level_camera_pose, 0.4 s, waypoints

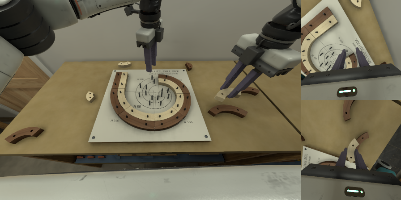R 289 275 251, 1 100 -1, 24 -1 -97, 29. L 4 282 415, 3 100 6, 41 -6 91, 41. Base. Head -2 53. Camera 366, 0 80 60, 100 0 0
R572569313501600499524499403029 L501570354503600506541494591041 B500500500 E500500

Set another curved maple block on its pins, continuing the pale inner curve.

R536569325500600500549500413017 L470571376507599513497487599041
